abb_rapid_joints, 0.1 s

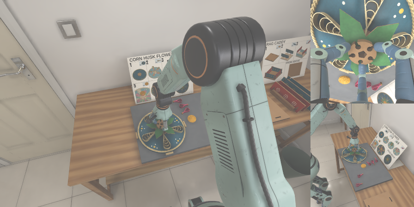R joints -4 31 110 -2 31 7, 448 31 91, 0 -1 -100, 100 -2 0, 52, tips 0 -34 146, 29 17 147, -29 17 146. Torso joints 269. Base. Camera 48 188 755, 62 -19 -76, -29 -96 0
MoveAbsJ [-4.0,31.1,109.8,-1.8,31.1,6.7], vmax, fine, tool0;
g_MoveTo 52.0;
Set_thumb [0.0,-34.1,146.4];
Set_index [29.5,17.3,146.5];
Set_middle [-29.2,17.0,146.4];
Set_torso [268.8];
Set_base [0.0,0.0,0.0];

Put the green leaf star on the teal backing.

MoveAbsJ [-3.7,31.2,109.5,-0.9,31.4,5.9], vmax, fine, tool0;
g_MoveTo 37.1;
Set_thumb [0.0,-20.6,142.1];
Set_index [11.9,7.2,140.2];
Set_middle [-12.3,7.4,140.2];
Set_base [0.0,0.1,0.0];
